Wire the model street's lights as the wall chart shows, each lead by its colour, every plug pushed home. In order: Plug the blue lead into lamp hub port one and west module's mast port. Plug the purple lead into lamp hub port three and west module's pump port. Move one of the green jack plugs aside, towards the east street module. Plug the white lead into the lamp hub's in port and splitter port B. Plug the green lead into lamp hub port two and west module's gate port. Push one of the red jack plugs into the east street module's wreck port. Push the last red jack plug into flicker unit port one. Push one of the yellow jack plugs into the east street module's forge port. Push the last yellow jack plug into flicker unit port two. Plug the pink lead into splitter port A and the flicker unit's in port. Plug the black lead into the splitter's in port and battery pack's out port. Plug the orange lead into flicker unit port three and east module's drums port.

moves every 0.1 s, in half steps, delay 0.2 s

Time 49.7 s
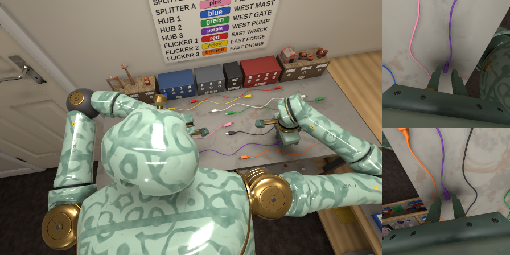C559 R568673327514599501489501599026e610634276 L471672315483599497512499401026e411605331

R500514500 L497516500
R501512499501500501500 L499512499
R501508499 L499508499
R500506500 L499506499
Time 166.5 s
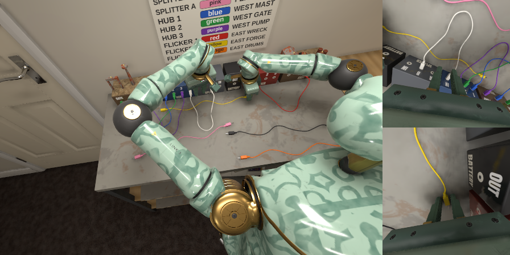C559 R548677388514599508487494599022e607616354 L493654378493599516407500463022e454596310

hold
hold
hold
R500490500
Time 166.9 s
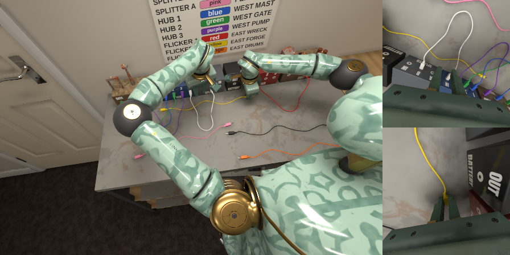C559 R548677388513599508487493599011e607616354 L493654378493599516407500463022e454596310

R501478499
R501466499
R501458499
R503454497
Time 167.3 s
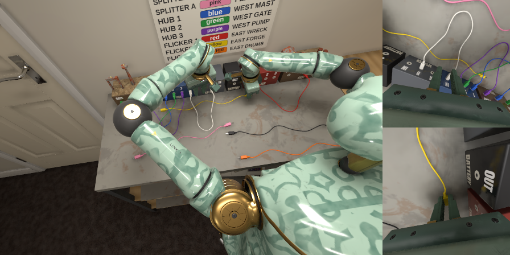C559 R548674388513599509487493599011e607615354 L493654378493599516407500463022e454596310

R507450499
R516452499
R524458499
R534468500
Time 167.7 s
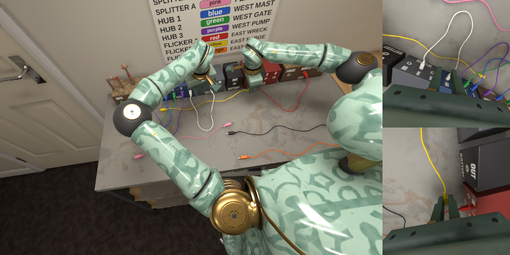C559 R549664388513599509487493599011e608609353 L493654378493599516407500463022e454596310

R541478502
R547488502499500499500
R551496503
R554498503
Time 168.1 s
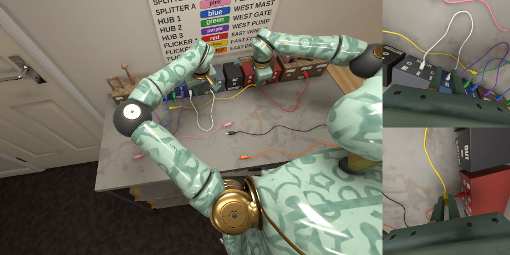C559 R557658388513599509487493599011e615604353 L493654378493599516407500463022e454596310

R552500502500498500500
R548500503499486499500
R547500505499472499500e547504502
R542500503499466499500
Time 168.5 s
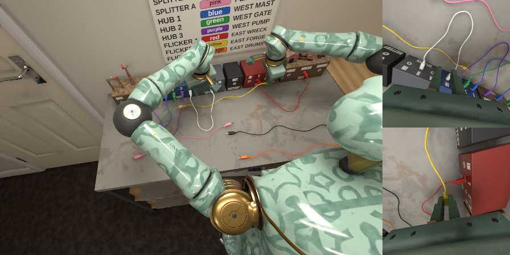C559 R568658389513599509485493599011e626603354 L493654378493599516407500463022e454596310

R540502503499466499500
R537502503499466499500
R533500502499466499500
R531500503499468499500
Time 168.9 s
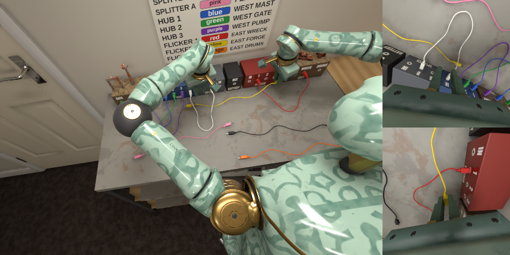C559 R577659390512599511460494592011e636603354 L493654378493599516407500463022e454596310

R531502503497468497500
R531502503497466497500
R531502503499466499500
R531500503499466499500
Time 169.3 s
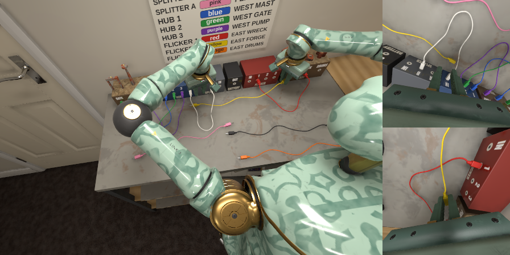C559 R584659391510599512439497579011e644602353 L493654378493599516407500463022e454596310

R531500503499466499500
R530500502499466499500
R528500503499468499500
R530500504499468499500
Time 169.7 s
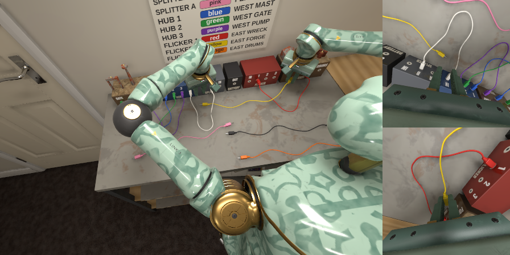C559 R591660392507599514418498557011e652602351 L493654378493599516407500463022e454596310

R530500504499466499500
R530500504499466499500
R531500503499466499500
R531500503499466499500
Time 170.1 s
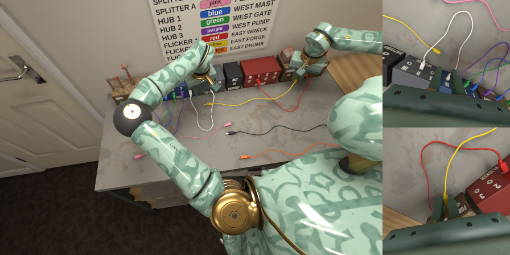C559 R597660393505599514407499538011e657602349 L493654378493599516407500463022e454596310

R530500504499468499500
R530498507499468499500
R530498507499466499500
R528500506499470499500
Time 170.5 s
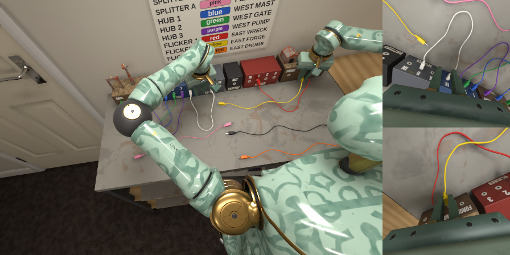C559 R603661395502599514401500513011e663603347 L493654378493599516407500463022e454596310

R524500504501476499500
R516498504501482499500
R510498504500488500500
R504498501
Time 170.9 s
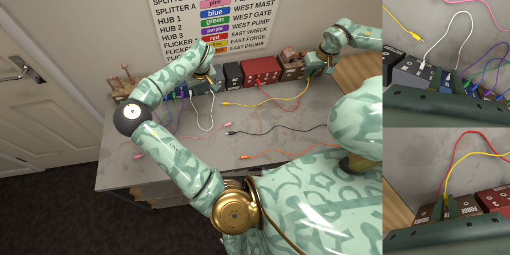C559 R609661396500599514400501492011e667603345 L493654378493599516407500463022e454596310

R501498499500498500500
hold
hold
hold
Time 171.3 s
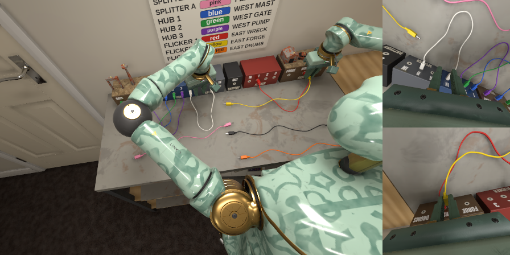C559 R610661397499599514401501488011e668603344 L493654378493599516407500463022e454596310

hold
R486500497
R470502496
R459506495
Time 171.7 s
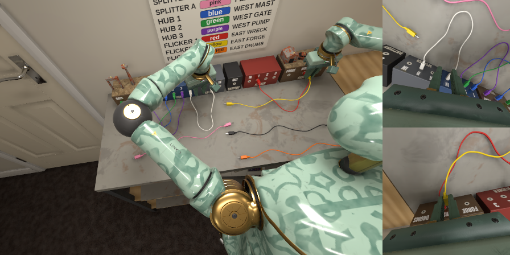C559 R609661397499599514401501488011e668603344 L493654378493599516407500463022e454596310

R456510495
R459518495
R466524497
R477526500
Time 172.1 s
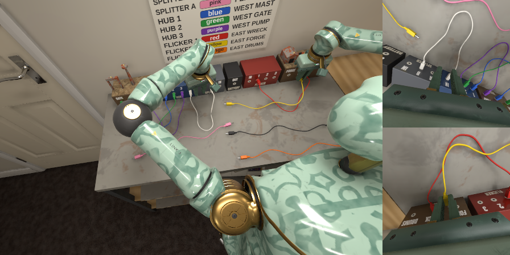C559 R601663396500599514401501488011e662603347 L493654378493599516407499463022e454596310

R491522503
R499512501
hold
hold
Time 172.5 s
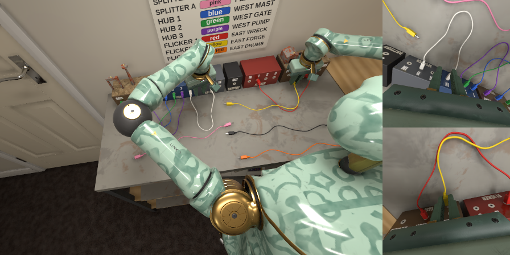C559 R597668396499599514401501488011e659606350 L493654378493599516407500463022e454596310

hold
R497496503
R496494507
R497496508
R499498510
R499498510
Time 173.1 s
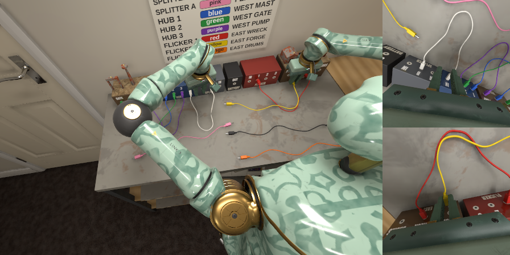C559 R596668397499599514401501488011e657606350 L493654378493599516407500463022e454596310

R499498510
R499498507
R499500504
R500500503
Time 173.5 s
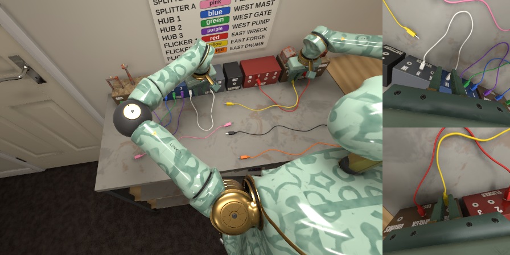C559 R596667400499599514401501488011e656606351 L493654378493599516407500463022e454596310

R501498504
R501498504
R500498503
R499498504
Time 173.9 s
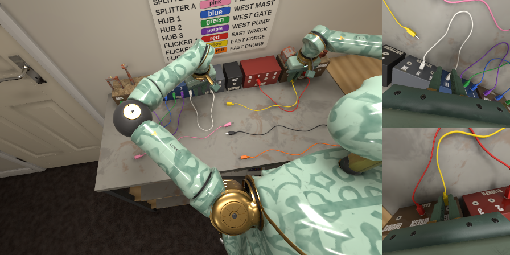C559 R596668401499599514401501488011e655606351 L493654378493599516407500463022e454596310

R499498507
R499498507
R499500507503500500500
R499500507
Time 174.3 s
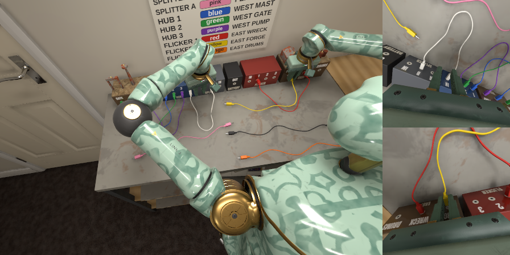C559 R595667402499599513401501488011e654606351 L493653377493599516407500463022e454596310

R499498507
hold
hold
hold
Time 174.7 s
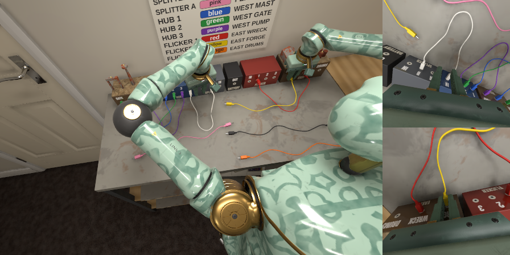C559 R595667403500599514401501488011e654606352 L493653377493599516407500463022e454596310

R499500507
hold
R499500507
hold
R499500510
hold
